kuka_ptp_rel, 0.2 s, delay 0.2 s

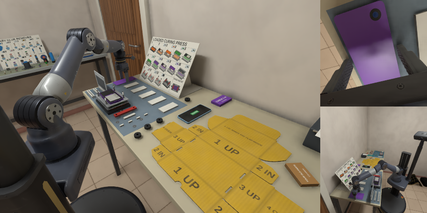R joints 20 66 36 0 79 40, 667 -217 19, 0 0 -100, -86 -51 0, 82. Torso joints 456. Base. Camera -473 -384 445, 86 -5 -51, -10 -99 -7

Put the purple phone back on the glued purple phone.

PTP_REL {A1 -0.03, A2 0.27, A3 -0.49, A4 -0.02, A5 0.31, A6 0.04}
GRIP(78.7)
